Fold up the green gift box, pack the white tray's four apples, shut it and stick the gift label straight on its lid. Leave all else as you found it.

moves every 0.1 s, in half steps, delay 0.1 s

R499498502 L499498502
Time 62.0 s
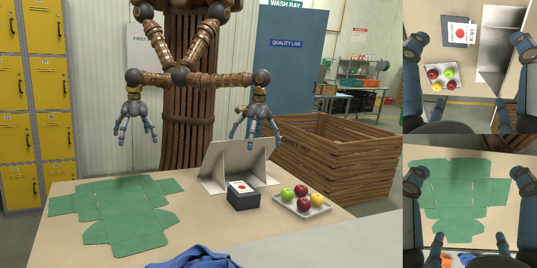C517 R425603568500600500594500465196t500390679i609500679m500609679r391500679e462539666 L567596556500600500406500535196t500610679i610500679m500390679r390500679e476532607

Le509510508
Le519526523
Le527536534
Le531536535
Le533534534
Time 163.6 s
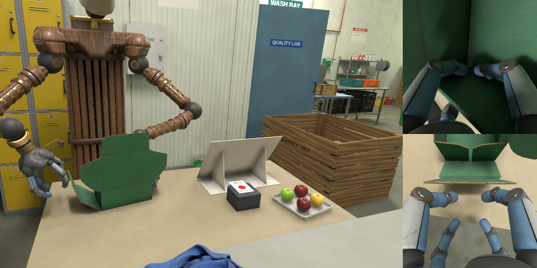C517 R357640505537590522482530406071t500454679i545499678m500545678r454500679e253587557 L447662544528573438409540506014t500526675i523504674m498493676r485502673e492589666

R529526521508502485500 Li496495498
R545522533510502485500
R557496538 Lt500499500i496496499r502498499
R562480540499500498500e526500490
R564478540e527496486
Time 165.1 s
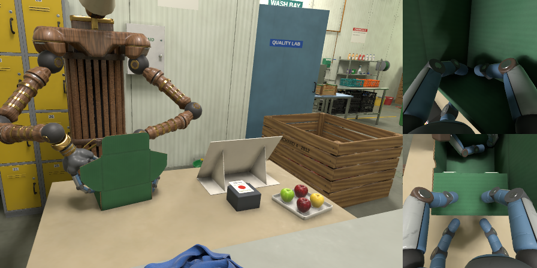C517 R392645526545585527484537408071t500455679i545500678m500545678r454500679e270597558 L447662544528573438409540506014t500526675i523504675m499493676r485502673e492589666

R508514506489500520500
R503506503493500510500
hold
Rm501500500
Rm501500501
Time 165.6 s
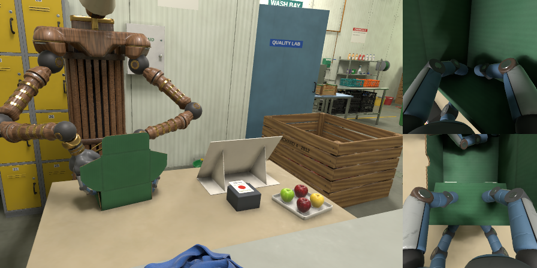C517 R394648527535591520480528406072t500455679i546500679m499546678r454500679e274594555 L447662544528573438409540506014t500526675i523504675m499493676r485502673e492589666

hold
R501504502494502502500t500504500i495500500m501501500r505500500
R502512501481506506500
R506518500471508507500t500504500i499500500m500501500r501500500e498500501
R508522498464510506500t500503499i495500498m500494499r505500499e497504503
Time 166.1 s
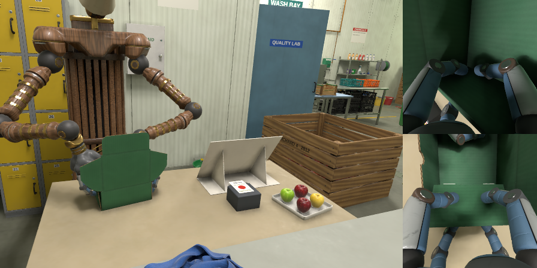C517 R394650526533594511477519405070t500457679i543500679m500546679r457500679e273594555 L447662544528573438409540506014t500526675i523504675m499493676r485502673e492589666

R508524493463510502500t500505498i493500497m500491498r507500498e496512509
R510524491464508498500i492500498m500491498
R507522488465506496500t500504499r505500498
R507518488467506493500t500504499i495500499m500496499r504500499
R507516488470506490500t500505499i495500498m500495498r505500498
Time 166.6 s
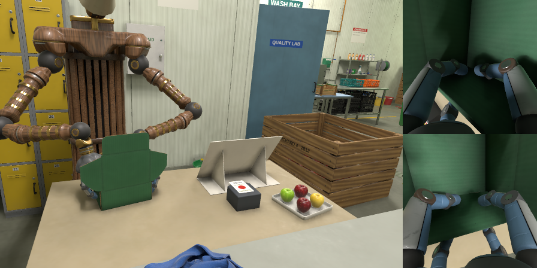C517 R396656522533592477469488406057t500461677i535500677m500538677r464500677e272598559 L447662544528573438409540506014t500526675i523504675m499493676r485502673e492589666

R504516486474506489500t500505499i494500498m500494498r506500498e486524529
R502516487478504488500t500505499i494500498m500494498r507499498e485522527
R500512487480502489500t500505499i494500499m500494499r507499499e485522527
R500510492485502492500t500505498i494500498m500494498r507499498e490520524
R496506493488502493500t500506498i494500498m500493498r507500498e493514519
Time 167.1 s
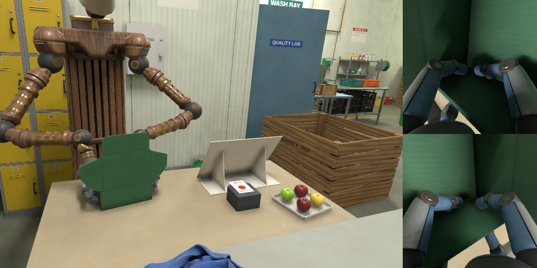C517 R398660518540581457463471412042t500468676i528500674m500530675r471500675e267605567 L447662544528573438409540506014t500526675i523504675m499493676r485502673e492589666

R496504493493502496500t500506499i493501498m500493498r508500498
R494502493t500505499i492501498m500494498r507500498
R492502494t500505498i491502497m500494498r507500497
R493502496t500506498i490502496m500493498r507500497
R493502498t500506498i489503495m500493498r507499497 Lm501510494
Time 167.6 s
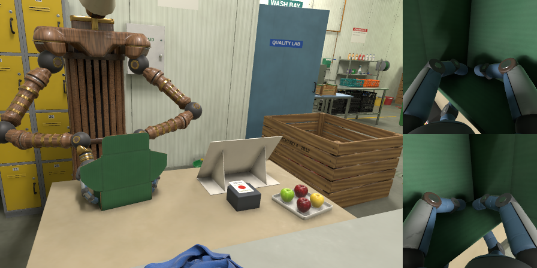C517 R397661516542578453462468413026t500475674i523498673m500520672r480500672e265607570 L447662544528573438409540506014t500526675i523504675m499493676r485502673e492589666

R493502498t500506499i488503495m500494498r506499498
Rt500506498i486503494m500495498r507499498
Rt500506498i484503493m500494498r508499497
Rt500507497i483503492m500493497r509499496
Rt500507497i482503491m500492496r510498495
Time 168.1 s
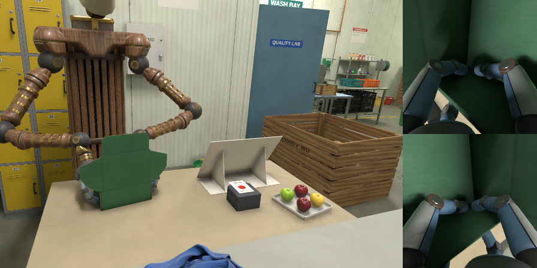C517 R397661516542578453462468413013t500481673i519498673m500514670r484501672e265607570 L447662544528573438409540506014t500526675i523504675m499493676r485502673e492589666

Rt500507497i482503490m501491495r511498495
Rt500508496i481504489m502490494r511497494
Ri480504488m502489493r512497493
Rt500509495i479505487
Rt500510494i479505486m502487492r513496492
R496502501498500499500t500507496i484505490m503491495r509496495
R496504501493502496500t500504498i487506493m503494497r506496497
R497504503492502494500t500502499i489506494m503497498r503495499
R497506503492502494500t500501500i491506495m504498499r501495500
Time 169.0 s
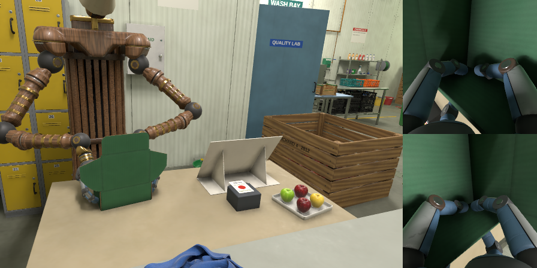C517 R397661516543574449460465415012t500482674i519498674m499514671r485502672e264609573 L447662544528573438409540506014t500526675i524504675m499493676r485502673e492589666

R496510501494502495500t501500500m504499499r499494500
R496512501495500497500t500499500i490506494m504499499r498494501
R496516501495500497500i490506494m503500499
R496518501497502497500t501499501i491506495m503500500r497494502
R496522501495502497500i494501497m499502501r501499499 Li496495498
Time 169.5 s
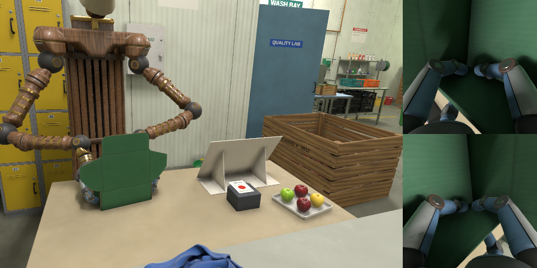C517 R397661516545571446459463417015t500481674i520499674m501515671r484501673e263611576 L447662544528573438409540506014t500526675i524504675m499493676r485502673e492589666

R496526501493500496500
R498528501490500495500i494501497r502499499e494514521
R498528501486502494500t500502499i493502497m500499500r502498500
R496528499485500492500
R498530499483500490500
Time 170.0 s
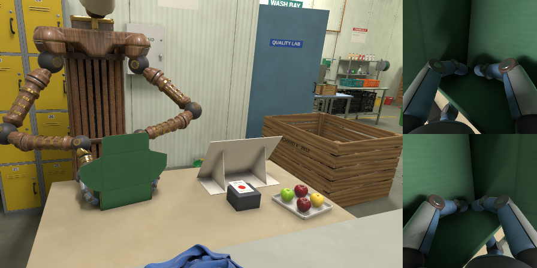C517 R397663517544573447459464416016t500481674i520499674m500517672r485503672e264611575 L447662544528573438409540506014t500526675i524504675m499493676r485502673e492589665

R498530499
Rm500499500
R498526499485502490500
R497518497490502493500
R497506497492500494500
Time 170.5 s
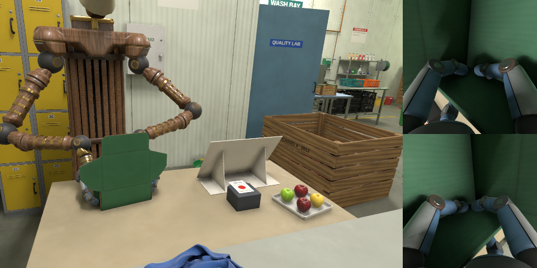C517 R397663517543574448459465416016t500482674i519499674m500517672r486504672e264610575 L447662544528573438409540506014t500526675i524504675m499493676r485502673e492589665

R496496495493500496500 Li496496498
R496492495495500497500
hold
R498496499i495503498r502498499
Rt500502500i494504498m500498500r503498499
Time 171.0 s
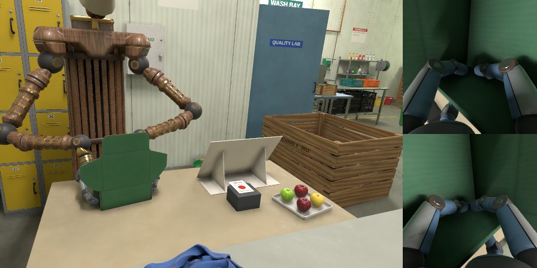C517 R397662516543574448460464416015t500481674i518497674m500516672r485503673e264610574 L447662544528573438409540506014t500526675i524504674m499493676r485502673e492589666

hold
R498498499t500501500i497502499m500499500r502499500 L499500502496500501500i498498499m500505497r501499500
R500496494t500500499i500500499m500501500r500500499 L493500506494502508500i499500500m500501500r501500500
R500490494500498500500t500499499i502500499r499500499 L492496507496504509500t500501500i501500500m500499500r499500500
R500486500502498501500t500498500m500503500r498500500e503484480 L492488507500504506500t500502500i502500500m500499499r498500499
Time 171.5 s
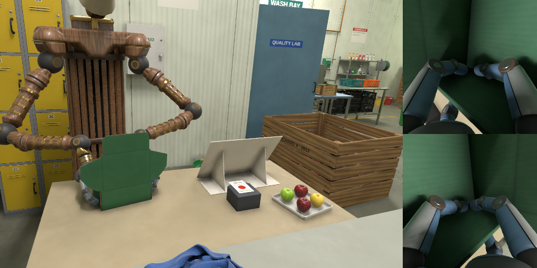C517 R397662515544573448460464416015t500481675i518496675m499516673r484503673e264610574 L446662544525573437407537505016t500526675i524504675m498491678r485501674e492590668

R499474504509498508500t500497500i503501500m500503500r498500500e510472464 L493474504508504506500t500503501i503500500m500499499r497500500
R499458511520496517500t500496500i504501500m500504500r497499500e525456443 L493456506523504508500t500504500i503500500m501498499r497500500
R498442513528496525500t500491502i510502503m501511503r489498503e542440423 L492442509536504510500t500511502i512498502m502486500r485499503e522440446
R494432516532496532500t500490503i511503503m501512504r484497504e558428414 L489432512544506514500t500518502i519497503m502475499r477499504
R494422521537494533500t500491504i510503504m501512505r487498505e566422418 L486424517547506518500t500522503i523497503m501463501r472499504
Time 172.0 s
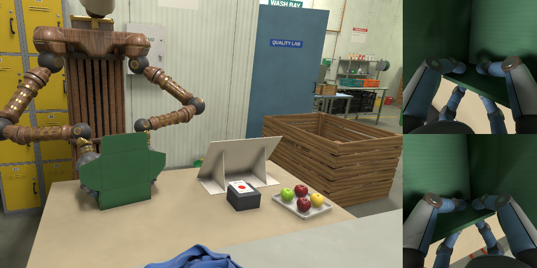C517 R396652517533586462467473410030t500474675i525497676m500523674r477502674e268601562 L444652546517586452405527515032t500535676i532504676m499484677r476501675e497581662

R490414524540494530500t500494502i507502502e561426430 L488414522545504520500t500522502i523497502m501467502r474499503
R483406522534494523500m500505502e546434445 L492406521537504518500t500519501i520498501m500472502r478499502
R481400514516490512500t500498501r499500501e520442461 L501400516519504509500t500511500i512499501
R472410510504480505500i502500501m500502501e490450474 L520402517507508502500t500503500i505500500
R453440512497464505500e463462486 L552416529506518498500t500498500r496500500
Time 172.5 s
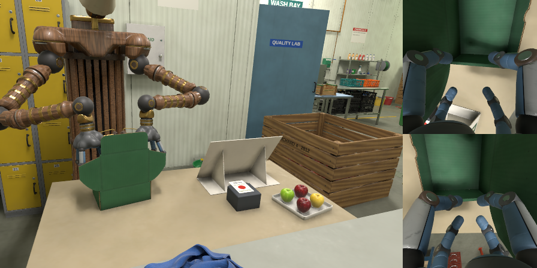C517 R391628522517598486479490403048t500466679i534500678m500533678r466500679e279582546 L443628552503598479404509526101t500563679i560500679m500443678r443500679e501562651

R441468511493454504500r499500500e443472496 L580430539508526498500t500497500i499500500r498500500
R439480512493452504500 L591438542508528498500
R436482510493450504500 L594438543506530498500
R436482510493450504500 L595438545506530498500
R436482510493452504500e438470510 L595440545507530496500
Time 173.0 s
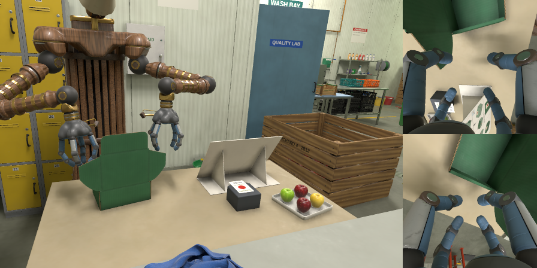C517 R375620525519597487523483404049t500465679i535500679m500534679r465500679e263575546 L465609563500599484414509550100t500560679i560500679m500441678r441500679e511548666

R436482510493452506500e438466510 L592440544507530496500
R436484510493450506500e439470514 L592440544507528496500
R436484510493450504500e439470518 L592440544507528496500
R436484510493452504500e437470520 L590440544507530496500
R436482510493452504500e440472524 L590438544507530496500
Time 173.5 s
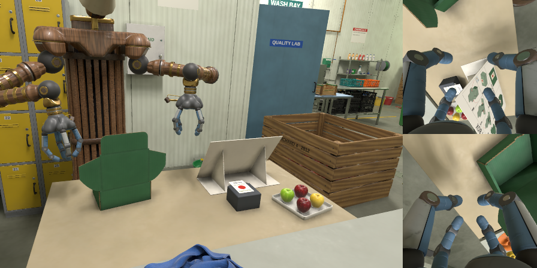C517 R358615528521597488565477428049t500465679i535500679m500534679r465500679e243566550 L492592575500599489432508573100t500560679i560500679m500441678r440500679e515535683

R436482508493452504500e443468525 L575448536505524496500
R436484508493452504500 L539472520504512499500
R436484510491450505500
R436484510493450504500 L498500499501500498500
R438484510493452504500
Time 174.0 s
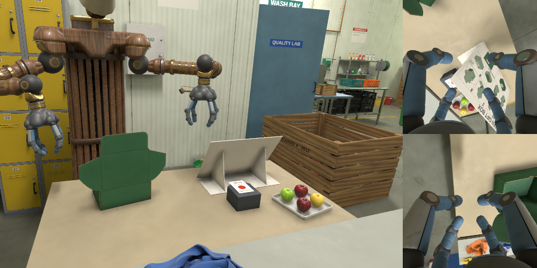C517 R340611530522597491592476468049t500465679i535500679m500534679r465500679e226558559 L505584581499600493444506583100t500560679i560500679m500441678r440500679e516528690

R438484508493452504500
R436482510492452507500
R436482510491452505500e455466538
R438484510493450504500e459466537
R438484510493450504500
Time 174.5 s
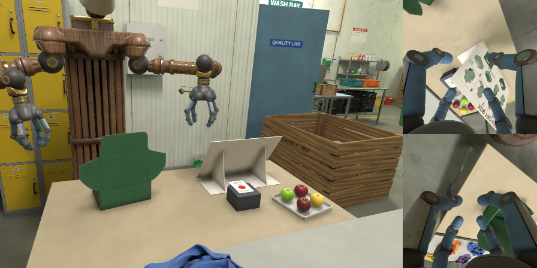C517 R321606533522597494596480520049t500465679i535500679m500534679r465500679e208548573 L505584581500600493444506583100t500560679i560500679m500441678r440500679e516528689

R436482510493452504500
R436482510491452505500
R448486509493458504500
R473494506497478503500
hold
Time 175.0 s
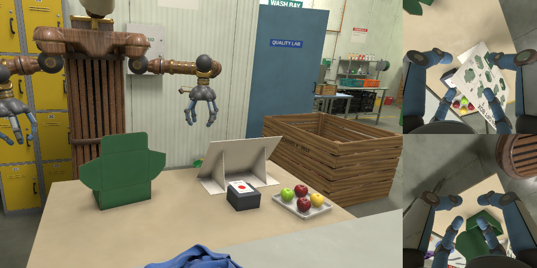C517 R308602535521598496582485555049t500465679i535500679m500534679r465500679e200544584 L504584581500600493444506583100t500560679i560500679m500441678r440500679e516528689

hold
hold
hold
hold
R499498502
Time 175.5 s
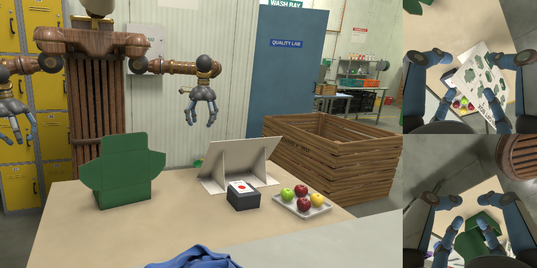C517 R308602535521598496582485556049t500465679i535500679m500534679r465500679e200544584 L505584581500600493444506583100t500560679i560500679m500441678r440500679e516528689

L499498504
hold
hold
hold
B500504497
B499511493
